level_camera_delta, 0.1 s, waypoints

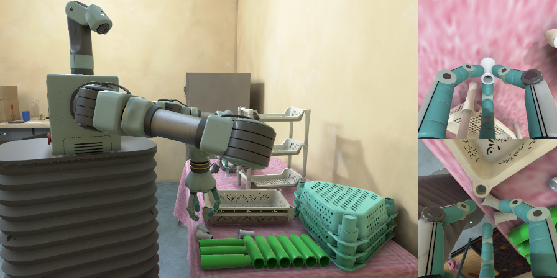R -22 389 871, 2 99 16, 46 14 -88, 39, tips 0 -27 147, 24 14 146, -23 14 146. L 93 394 1396, 0 100 -2, -7 2 100, 16, tips 0 16 146, 13 -7 145, -14 -8 146. Base. Camera 459, 0 17 98, 100 -1 0

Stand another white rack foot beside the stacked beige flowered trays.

R500499500500500500499t500501500i500500500m500500500 L503514500501500500484t500495498i497502499m506504497 B500500500
